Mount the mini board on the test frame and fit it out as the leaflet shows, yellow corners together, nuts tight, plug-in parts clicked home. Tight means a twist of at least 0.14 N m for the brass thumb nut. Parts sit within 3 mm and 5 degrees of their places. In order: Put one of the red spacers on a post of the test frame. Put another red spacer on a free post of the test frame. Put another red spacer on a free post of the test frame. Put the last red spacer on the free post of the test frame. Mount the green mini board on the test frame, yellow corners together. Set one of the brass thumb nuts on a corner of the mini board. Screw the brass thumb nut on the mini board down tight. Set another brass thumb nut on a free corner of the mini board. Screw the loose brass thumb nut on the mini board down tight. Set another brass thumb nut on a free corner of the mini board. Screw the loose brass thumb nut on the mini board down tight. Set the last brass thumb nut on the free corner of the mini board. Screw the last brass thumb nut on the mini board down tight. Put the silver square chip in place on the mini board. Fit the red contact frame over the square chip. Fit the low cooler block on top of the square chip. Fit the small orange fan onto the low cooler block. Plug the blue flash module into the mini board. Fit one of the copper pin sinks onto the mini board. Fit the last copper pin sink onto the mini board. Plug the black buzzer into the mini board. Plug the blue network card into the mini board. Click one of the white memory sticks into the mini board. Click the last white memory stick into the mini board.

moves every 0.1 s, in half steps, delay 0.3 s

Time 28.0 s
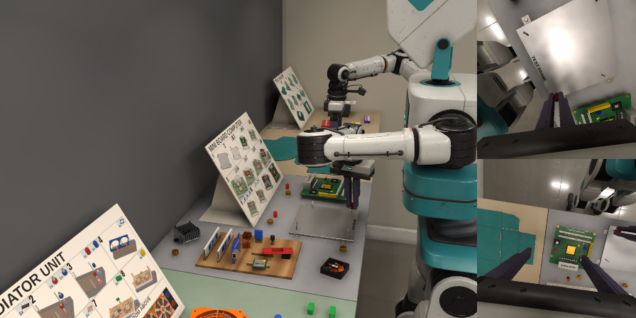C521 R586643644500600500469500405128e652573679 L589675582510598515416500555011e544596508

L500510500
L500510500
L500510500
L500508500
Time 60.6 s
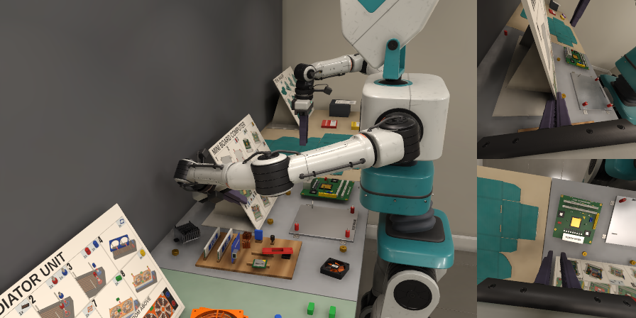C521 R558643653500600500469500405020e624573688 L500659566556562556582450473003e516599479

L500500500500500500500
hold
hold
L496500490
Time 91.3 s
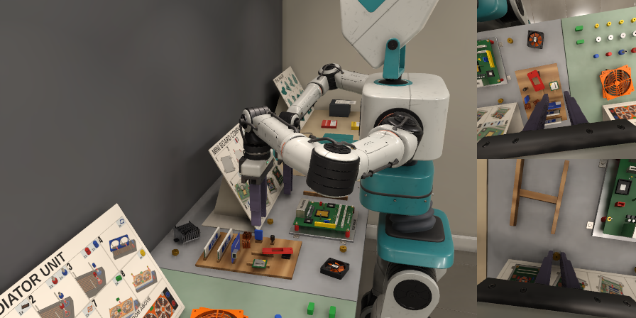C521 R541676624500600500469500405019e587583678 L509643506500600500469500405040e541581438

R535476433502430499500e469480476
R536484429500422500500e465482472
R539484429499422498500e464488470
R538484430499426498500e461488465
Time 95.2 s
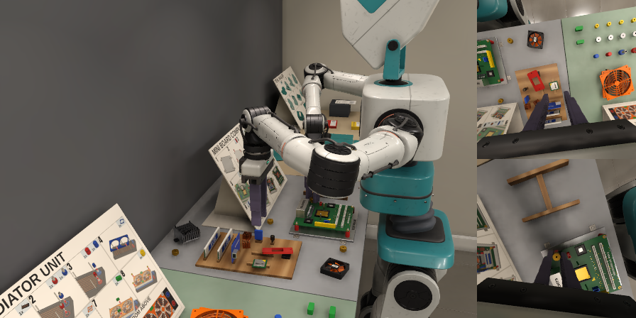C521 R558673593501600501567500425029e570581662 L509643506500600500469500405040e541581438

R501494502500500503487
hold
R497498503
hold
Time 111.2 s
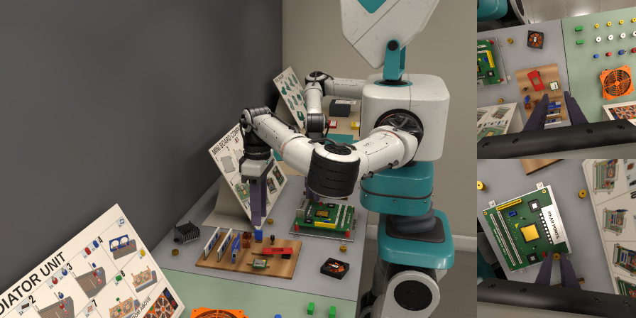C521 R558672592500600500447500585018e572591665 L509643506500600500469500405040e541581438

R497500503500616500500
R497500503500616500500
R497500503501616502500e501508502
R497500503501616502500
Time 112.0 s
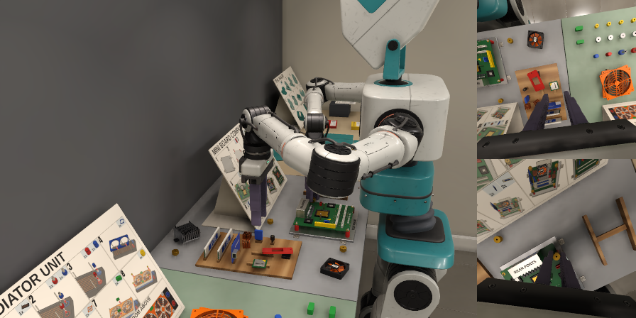C521 R558672593500600500593500537018e573597666 L510643506500600500469500405040e541581438

hold
hold
hold
hold
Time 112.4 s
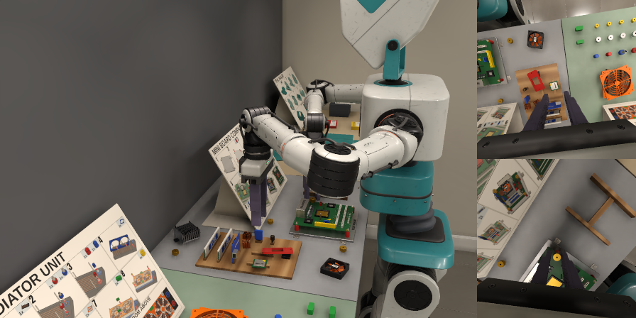C521 R557672593499600500599501515027e573598666 L509643506500600500469500405040e541581438

R500500500500452500500
R500500500500402500500e497480500
R500498500502386499500
R500498500500386500500
R502500499500386500500
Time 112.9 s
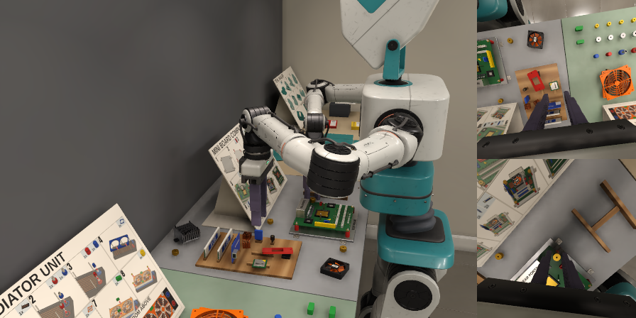C521 R558672593499600500587501550027e573596666 L509643506500600500469500405040e541581438

R500500500501386502500
R500500500501384502500e497482500
R500500500500384500500
R500500500500386500500
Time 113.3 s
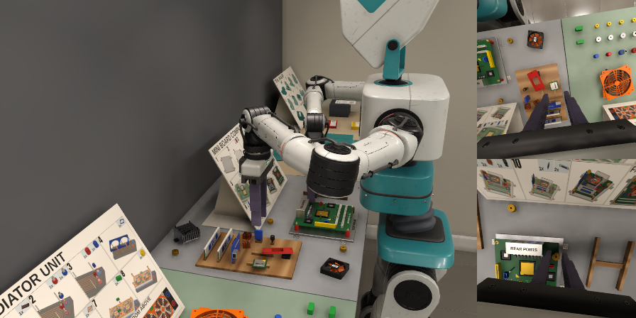C521 R558672593499600500507500600027e572593666 L509643506500600500469500405040e541581438

R500500500500386500500
R500500500500384500500
R500500500502384499500e495484497
R500500500502386499500
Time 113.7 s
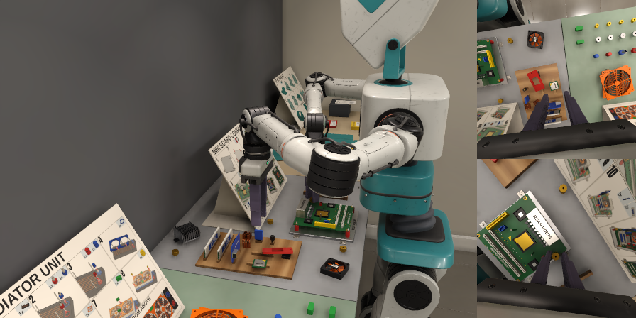C521 R558672593499600500436500576027e572590666 L509643506500600500469500405040e541581438

R500500500500386500500
R500500500500386500500e499486498
R500500500500386500500
R500500500500386500500
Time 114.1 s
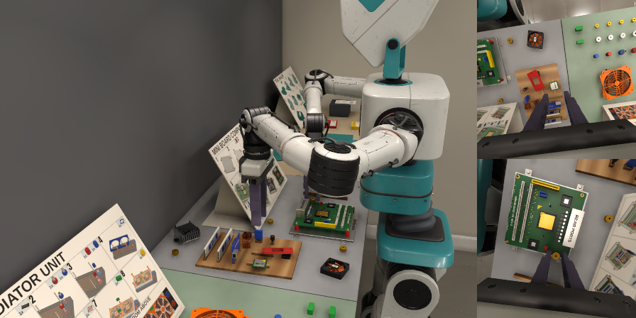C521 R558672593500600500400500499027e571587665 L509643506500600500469500405040e541581438

R500498500500384500500
R500500500500384500500e496484493
R500500500501386502500
R500500500501386502500
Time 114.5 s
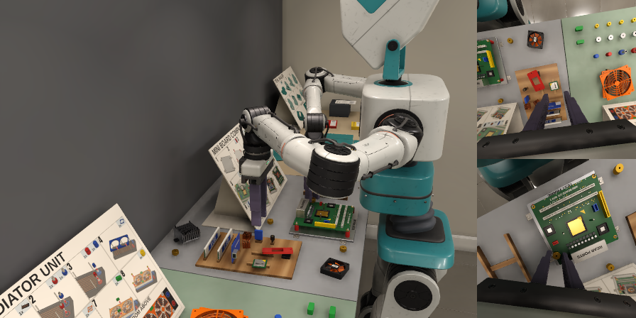C521 R558672593500600500437500422027e571585664 L509643506500600500469500405040e541581438

R500500500502386499500
R500500500502386499500
R500500500500384500500e499486496
R500500500500384500500
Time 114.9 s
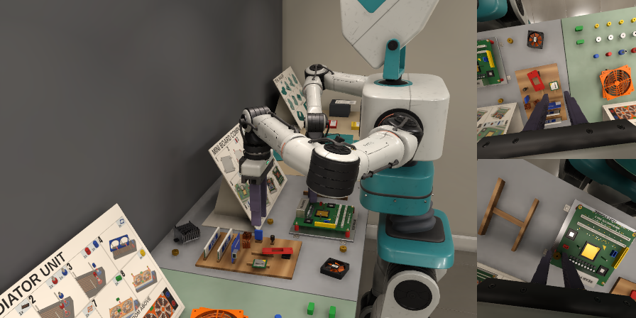C521 R558672593500600500519500402027e571582664 L509643506500600500469500405040e541581438

R500500500501392502487
R500500500501432502500
R500500500500474500500
hold
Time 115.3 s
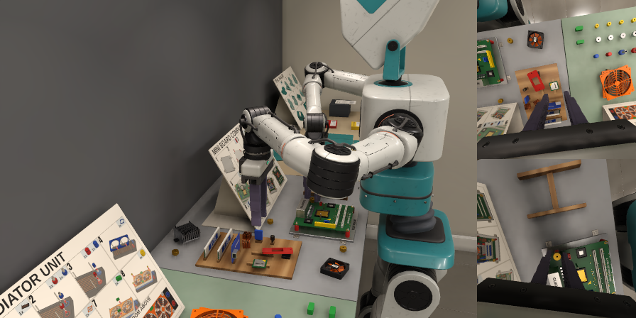C521 R558672593499600500587501451027e570580663 L509643506500600500469500405040e541582438

hold
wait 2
R497500503500546500500
R497500503500592500500
R496500501500608500500e500504500
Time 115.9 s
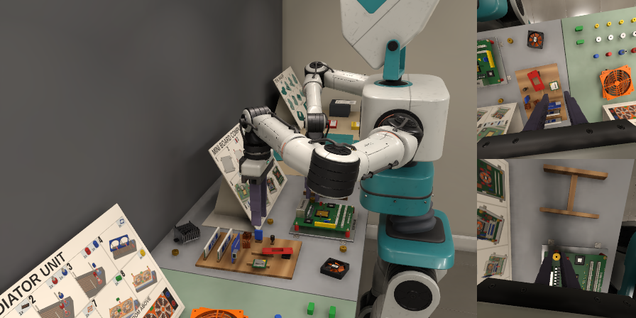C521 R558672593500600500592500461018e570580663 L510643506500600500469500405040e541582438

R496500501500608500500
R496500501501608502500
R496500501501610502500
R496500501498610501500
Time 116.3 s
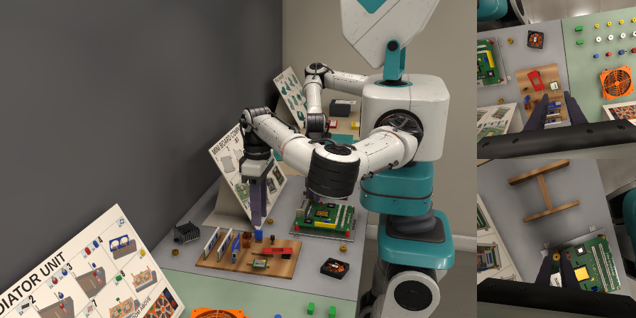C521 R558672593500600500551500414018e570581663 L510643506500600500469500405040e541582438

R495500504498608501500e505504506
R495500504501608502500
R495500504501610502500
R495500504500610500500
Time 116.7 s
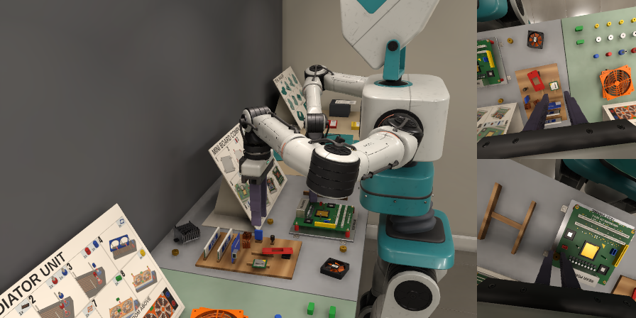C521 R558672592500600499473499404018e571584664 L510643506500600500469500405040e541581438

R495498504500610500500
R497498505501610502500e503508503
R497498505501610502500
R497498505501608502500
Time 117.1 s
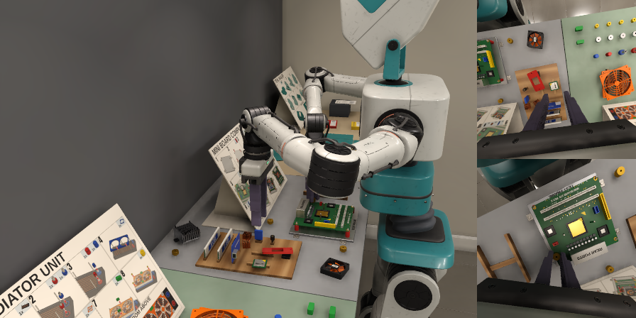C521 R558672592500600499411500454018e571586665 L510643506500600500469500405040e541581438

R498498504500608500500e503504503
R498498504500610500500
R498498504502610499500
R498498504502610499500
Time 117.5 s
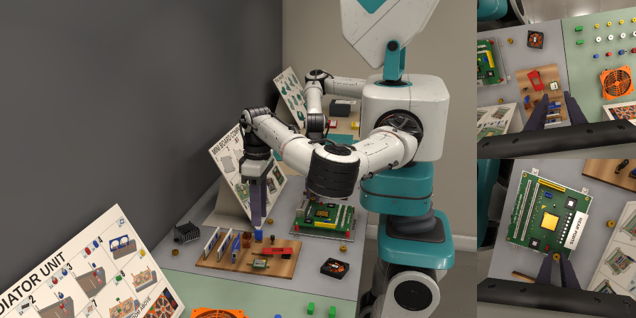C521 R558672592500600499405500532018e572588665 L509643506500600500469500405040e541581438

R498498504500610500500
R498498504501608502500e501506502
R500498503500608500500
R500498503500610500500
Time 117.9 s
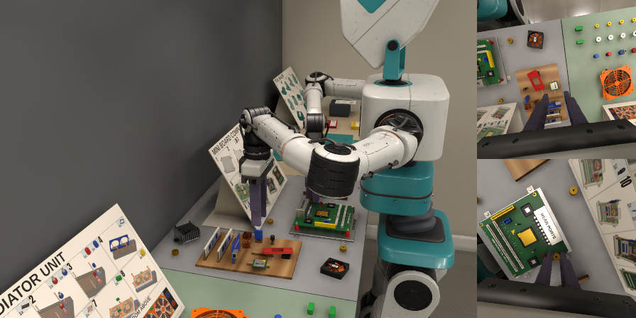C521 R558672592500600499459501591018e572591666 L509643506500600500469500405040e541581438

R500498503502610499500
R500498503502608499500
R498498501500606500500e503508503
R498498501500606500500
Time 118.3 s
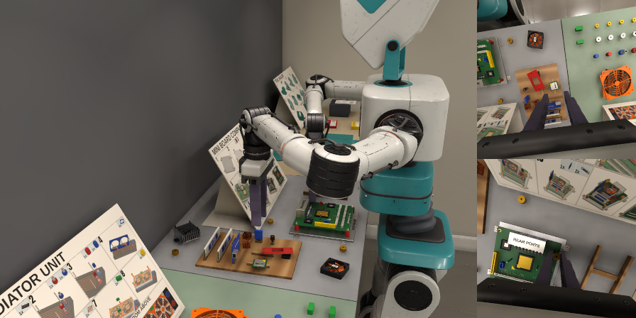C521 R558672593499600499539501592018e573594666 L509643506500600500469500405040e541581438

R498498501500600500510
R498498501500564500509
R498498501500526500500
hold
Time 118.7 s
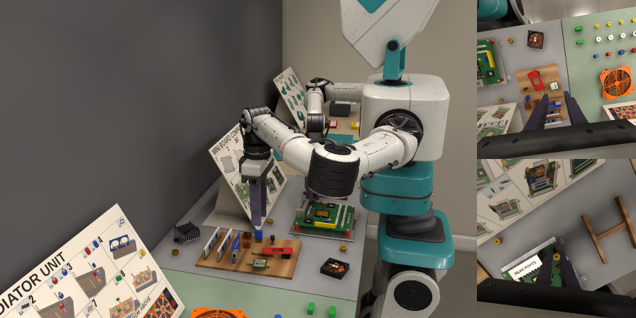C521 R558672593500600500594500535018e573597666 L509643506500600500469500405040e541581438

hold
hold
hold
hold
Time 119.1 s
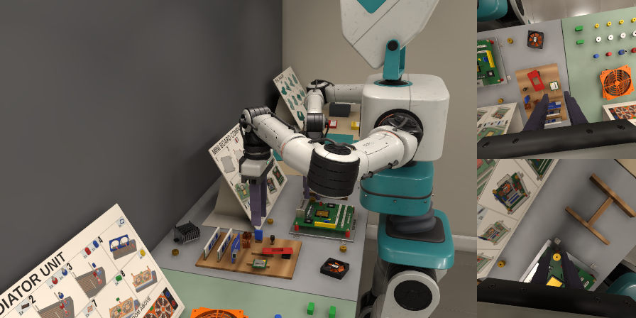C521 R558672593500600500599500516027e573597666 L509643506500600500469500405040e541581438

R500500500500452500500
R500500500501404502500e496482498
R500500500501390502500
R500500500500388500500
R500500500502388499500
R500500500500388500500e496484495
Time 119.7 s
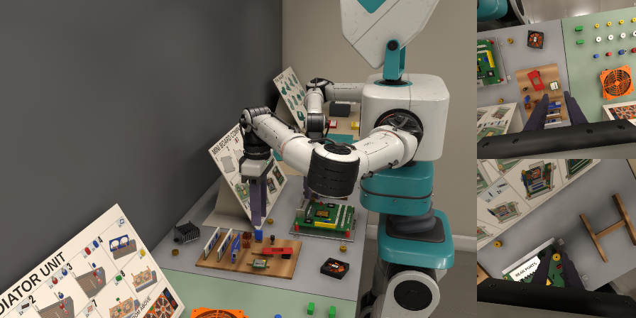C521 R558672593499600500575501566027e573595666 L509643506500600500469500405040e541581438

R500500500500388500500
R500500500500388500500
R500500500500388500500e497486497
R500500500500388500500
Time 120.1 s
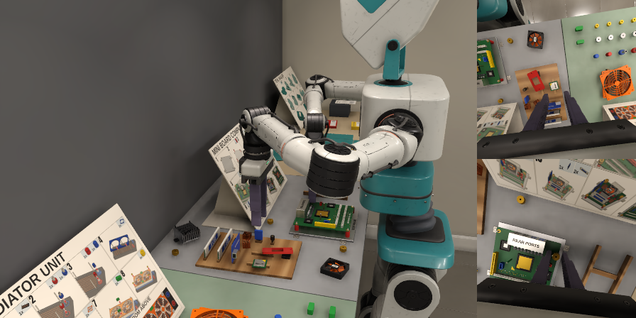C521 R558672593500600500499500600027e572592666 L509643506500600500469500405040e541581438

R500500500500388500500
R500500500500390500500e499484498
R500500500500390500500
R500498500500388500500
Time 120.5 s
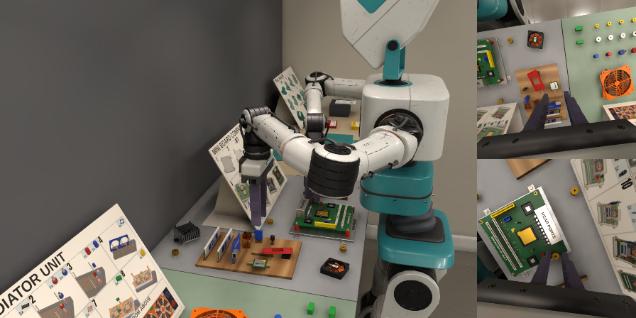C521 R558672593500600500424500564027e572589665 L509643506500600500469500405040e541581438

R500500500501388502500
R500500500501388502500e497488497
R500500500502388499500
R500500500502388499500
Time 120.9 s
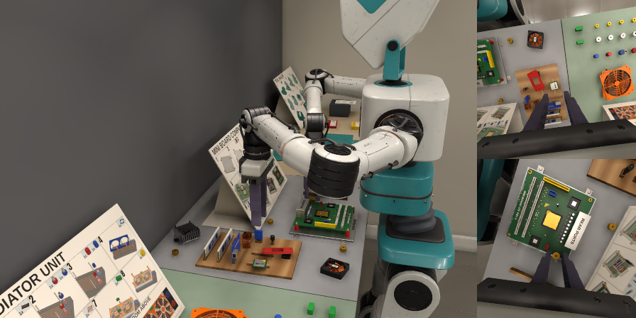C521 R558672593499600500401499485027e571587665 L509643506500600500469500405040e541581438

R500500500500388500500e498486494
R500500500500388500500
R500500500500388500500
R500500500500396500487
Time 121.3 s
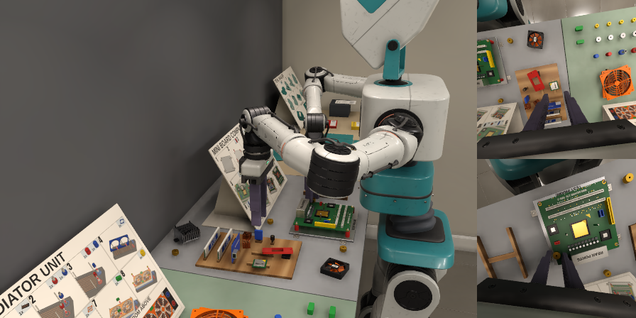C521 R558672593499600500447500415027e571584664 L509643506500600500469500405040e541581438

R500500500500434500500
R500500500500474500500
hold
R500500503503500500500
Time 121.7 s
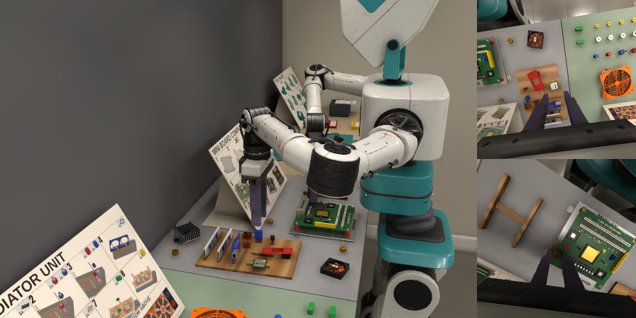C521 R558672593499600499514500401027e571583664 L509643506500600500469500405040e541581438

hold
hold
hold
hold
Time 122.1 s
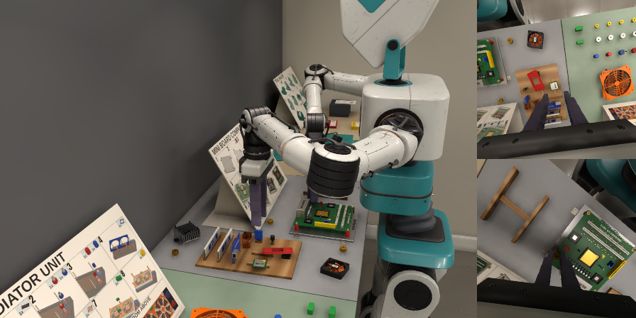C521 R558672592499600500517500402018e570582664 L509643506500600500469500405040e541581438

R500500503500544500490
R500500503500588500500e501502502
R500500503500602500500
R500500503500604500500
R500500503500606500500
R498500501500606500500e501504504
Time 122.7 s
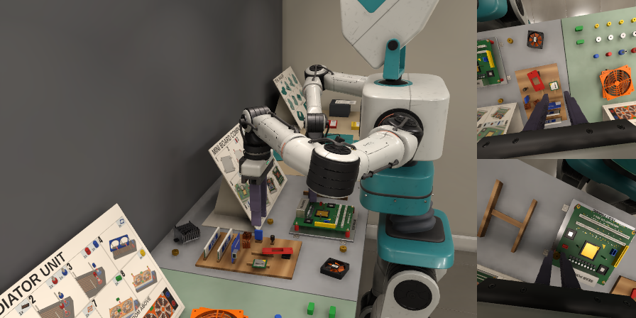C521 R558672593499600500476500403018e571583664 L510643506500600500469500405040e541581438

R498500501500604500500
R498500501500604500500
R498500501498604501500
R498500501498602501500
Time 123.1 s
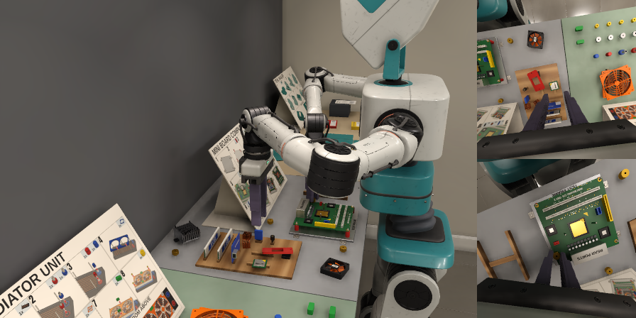C521 R558672593499600500414500449018e571585664 L509643506500600500469500405040e541581438

R498500501498602501500e504504505
R498500501500602500500
R496500501500602500500
R496498501498604501500
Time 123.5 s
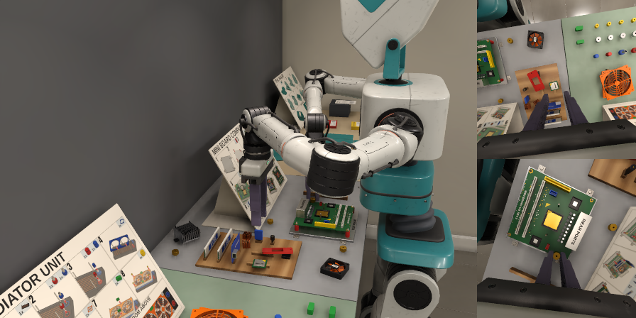C521 R558672593500600500403500525018e571588665 L510643506500600500469500405040e541581438

R496498501498604501500
R496498501500602500500
R496498501500602500500e501506502
R497498503500604503500
